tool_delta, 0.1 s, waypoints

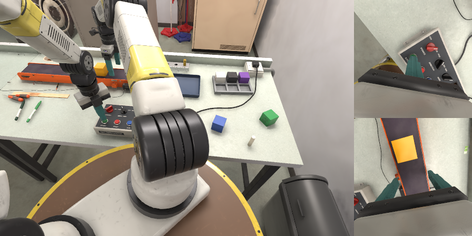R -327 581 830, -7 100 0, 12 0 99, 90. L -311 593 503, 0 100 0, 78 0 63, 0. Camera 677, 0 77 64, 100 0 0

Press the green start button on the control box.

R500499499 L500500504500500500500
